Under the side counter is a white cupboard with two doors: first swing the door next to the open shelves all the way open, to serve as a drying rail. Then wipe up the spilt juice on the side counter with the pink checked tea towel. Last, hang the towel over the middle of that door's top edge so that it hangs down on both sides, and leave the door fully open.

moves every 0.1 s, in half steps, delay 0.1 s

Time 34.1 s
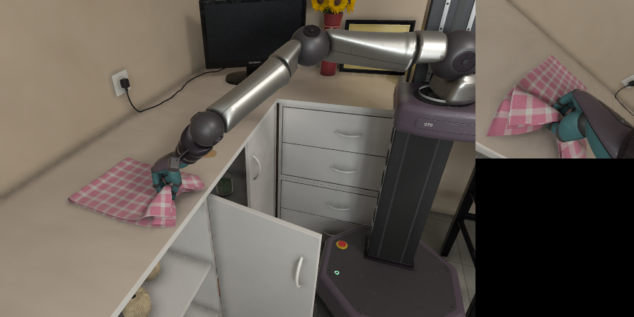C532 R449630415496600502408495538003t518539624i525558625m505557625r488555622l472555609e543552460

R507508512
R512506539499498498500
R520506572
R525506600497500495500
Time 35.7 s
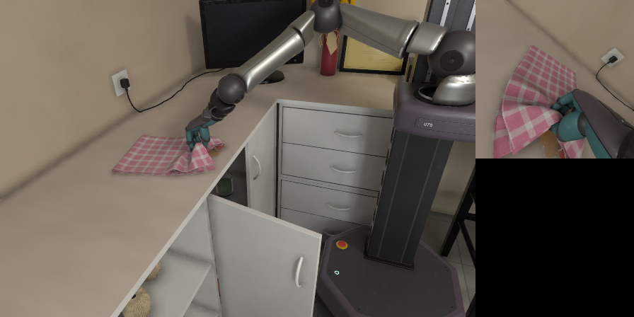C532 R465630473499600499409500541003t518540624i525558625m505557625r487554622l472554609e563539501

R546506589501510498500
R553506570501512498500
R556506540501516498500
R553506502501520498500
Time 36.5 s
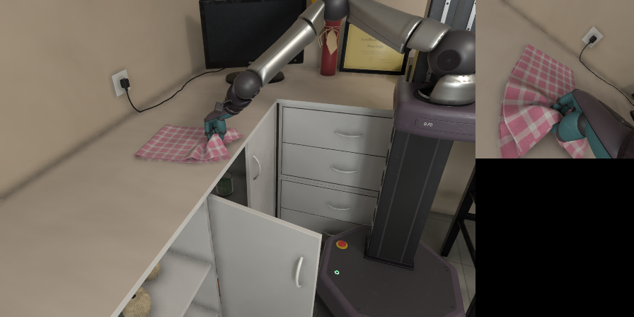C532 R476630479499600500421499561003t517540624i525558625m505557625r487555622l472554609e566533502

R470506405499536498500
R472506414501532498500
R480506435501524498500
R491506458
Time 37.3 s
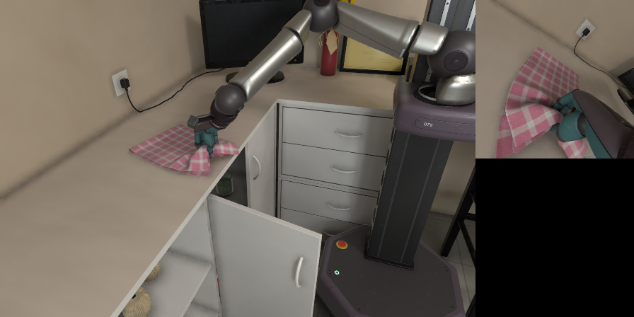C532 R470630463500600500436500577003t516540624i525558625m505558625r487555622l472554609e555537487

R528462483498518499500
R544434475498530499500
R554416469498540499500
R561410467500544500500
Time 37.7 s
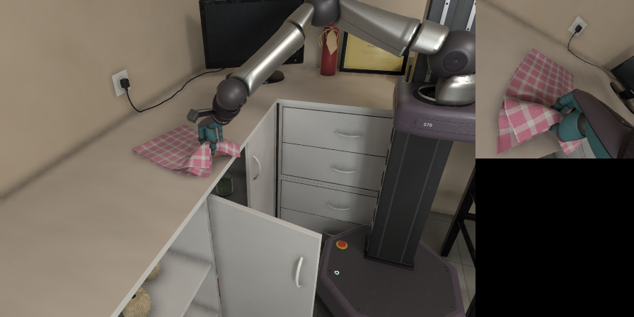C532 R476622460500600499448500585003t516540624i525557625m505558625r487556623l472554609e556530486

R564416463500546500500
R565428460501546498500e506462477
R565438458501546498500m500487494
R566452454501546498500
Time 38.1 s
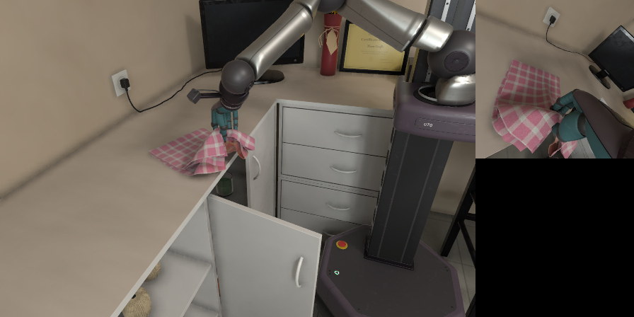C532 R485610454499600499469500595003t515540624i525557625m505558625r487555623l472554609e558524483

R567462452501546498500
R568472448500548500500
R568480446498548499500
R569490444498546499500t507540477
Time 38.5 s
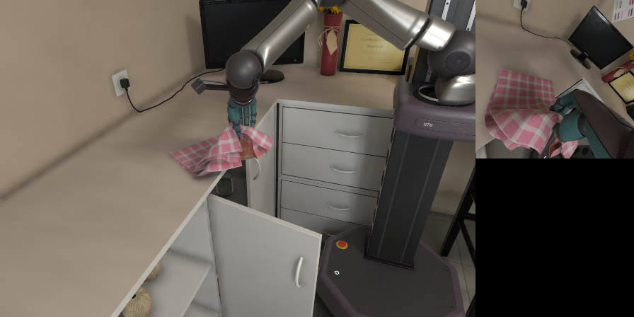C532 R496604446499600500496500600003t514540624i525557625m504558625r487555623l472554609e557520478

R568496442499546498500e493486459
R568500442501546498500e492486454
R568500440501546498500e495480449
R570502440501546498500e498482452
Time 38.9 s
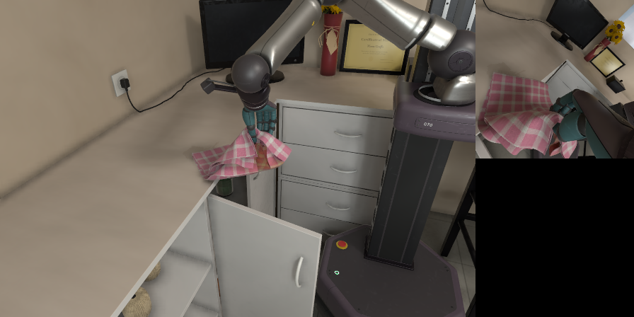C532 R509603434499600499526501596003t513540624i525556625m504558625r487556623l472554609e556517469

R567502444500546500500e499486458
R559502450500540500500
R548502459498532499500
R532500475498520499500
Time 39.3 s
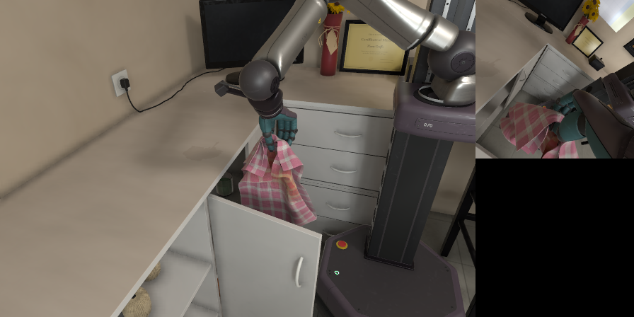C532 R518604426499600500547501588002t513540624i525556625m504558625r487556623l472554609e556515464

hold
hold
hold
R502498501
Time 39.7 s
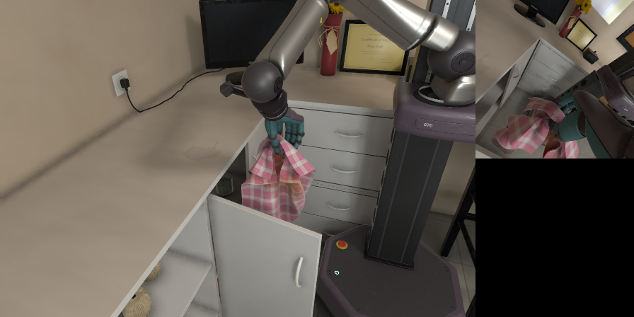C532 R520604424499600499552501585002t513540624i525556624m504559625r487556623l472554609e555515463

hold
hold
R492512483495500503500
R478526465488500507500
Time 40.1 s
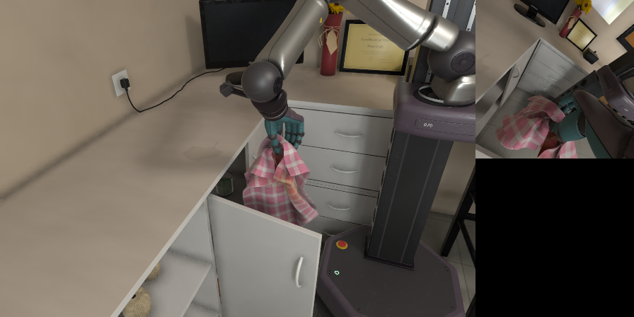C532 R520604423499600499552502585002t513540624i525556624m504559625r487556623l472554609e555516463

R464544443480500511500
R455554430475500514500
R452562423473502515500
R453564421472502517500
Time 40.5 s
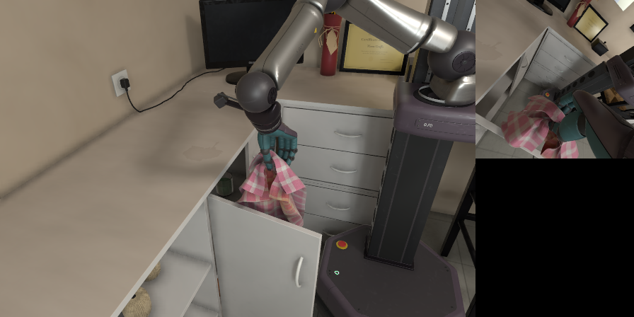C532 R512613412492599486552516584002t513540624i525556624m504558625r487556623l472554609e551522459

R458562426473500515500
R460558433475500516500
R463558438477500515500
R464558441477500515500t508540476
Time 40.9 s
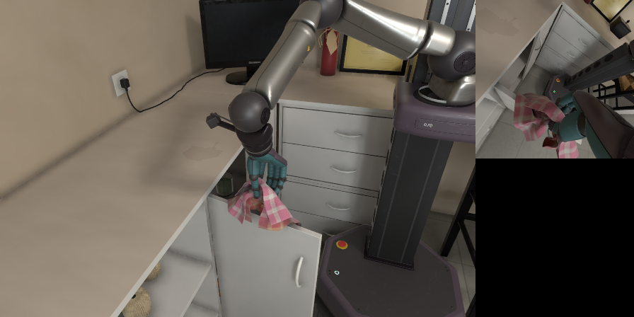C532 R505623401484595474551530581002t513540624i525556624m504558625r487556623l472554609e548529456

R466560441477500515500
R468558444477500515500
R472550449480500511500
R478542459485500510500r501492497
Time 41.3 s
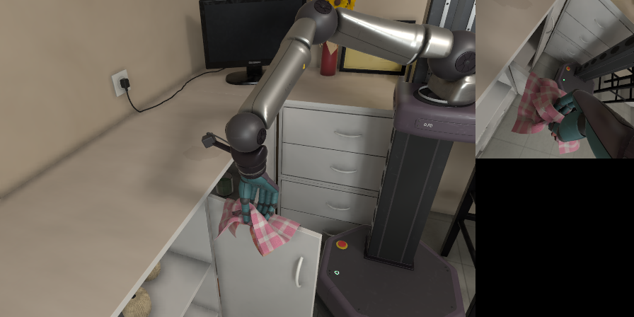C532 R498634389476589461547545575002t513540624i525555624m504558625r487556623l472554609e545538452

R486524474
R493512488495500505500
hold
R502498501r501494497
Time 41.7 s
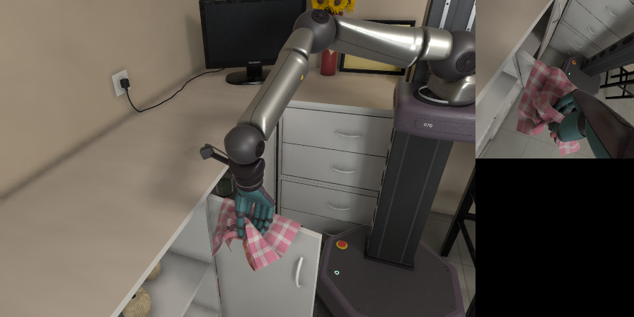C532 R496637386474587458546550574002t513539624i525556624m504558625r487553622l472554609e544541451

hold
hold
Rt507536480i495484493m501490496r501497498l500502500
Rt504517492i496495497m500499498r500506500l499507501
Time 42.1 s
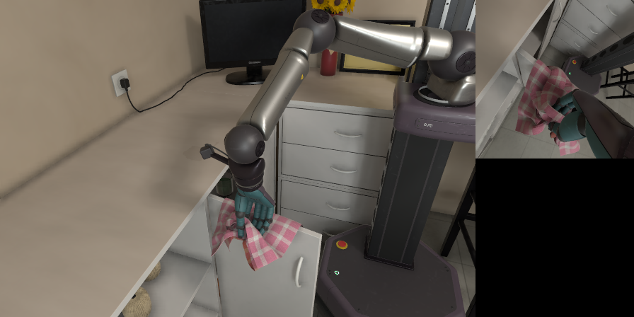C532 R496637386474587458546550574002t513539624i524556624m504557625r488552621l472555609e544541451

Rt503493499i498509500m500509500r500511500l500515500
Rt503484501i498514501m500512501r500515500
Rt502481501i499514501m500511500r500514500
Rt500487501i499508501m500506500r500508500l501506500
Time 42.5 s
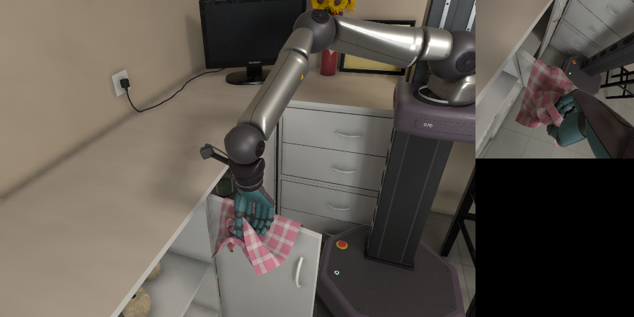C532 R496637386474587457546550573022t515530624i521567625m504568625r488566621l472568609e544541451

Rt500496500i500502500m500501500
Ri500499500l500503500
R502484501t500493500i500507500m500507500r500508500l500509500
R502456501
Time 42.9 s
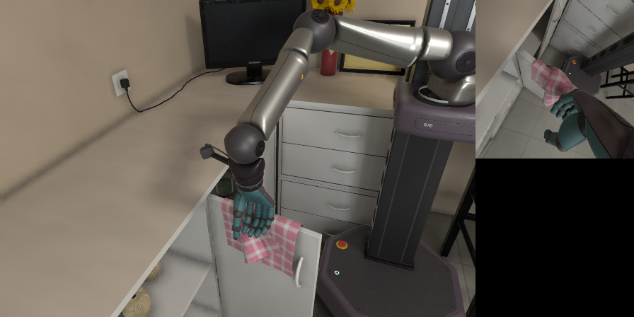C532 R496637386474587457546550573033t515522624i521571625m504571625r488571621l473573610e544541451

R508418502
R517388507e518438526
R530372510e524428533
R546368513
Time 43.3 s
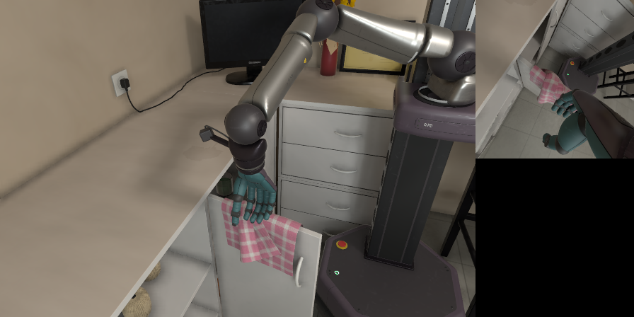C532 R497624386474587457546550573048t515516624i521578625m504578625r487579621l473581610e546535453

R551382512
R547406511
R533438509
R519466505
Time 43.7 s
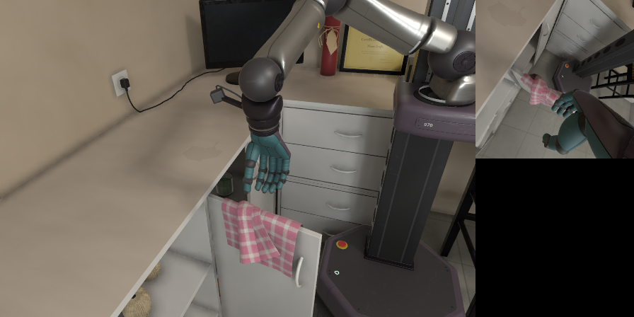C532 R505605388474587457546550573048t515515624i521578625m504578625r487579621l473581610e551522459

hold
hold
hold
hold
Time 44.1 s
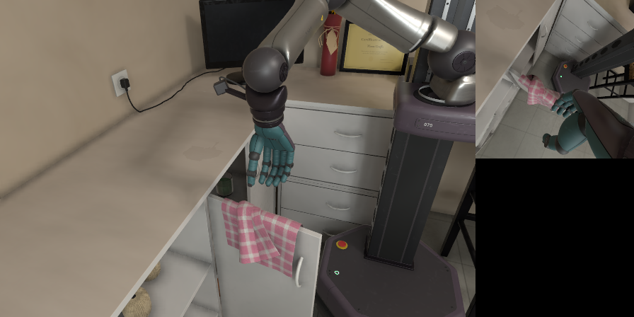C532 R506602388474587457546550573048t515515624i521578625m504578625r487579621l473581610e553519460

hold
hold
hold
hold
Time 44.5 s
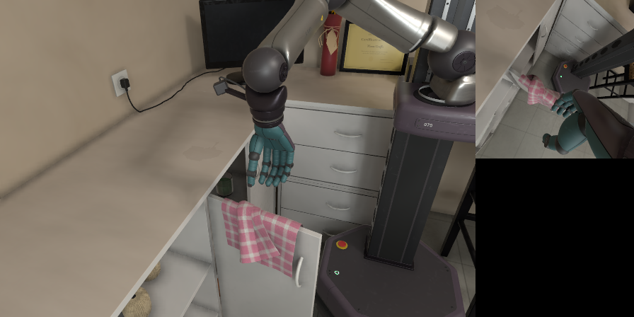C532 R506602388474587457546550573048t515515624i521578625m504578625r487579621l473581610e553519460

hold
hold
hold
hold
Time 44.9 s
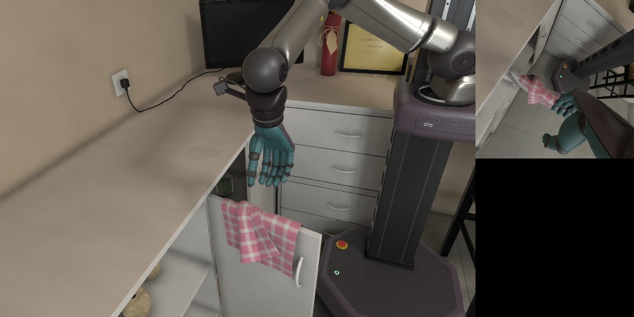C532 R506602388474587457546550573048t515515624i521578625m504578625r487579621l473581610e553519460

hold
hold
hold
hold
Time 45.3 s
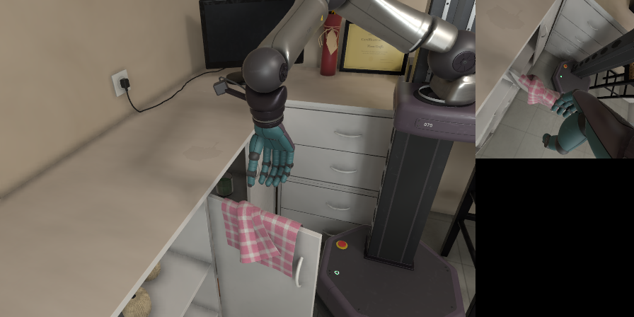C532 R506602388474587457546550573048t515515624i521578625m504578625r487579621l473581610e553519460

hold
hold
hold
hold
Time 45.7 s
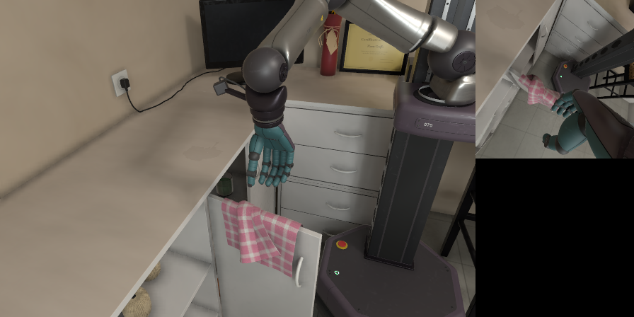C532 R506602388474587457546550573048t515515624i521578625m504578625r487579621l473581610e553519460

hold
hold
hold
hold
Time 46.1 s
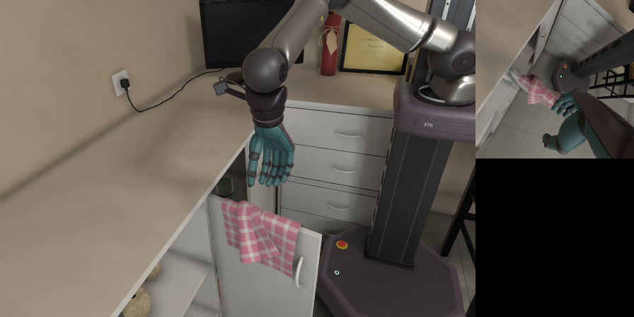C532 R506602388474587457546550573048t515515624i521578625m504578625r487579621l473581610e553519460

done
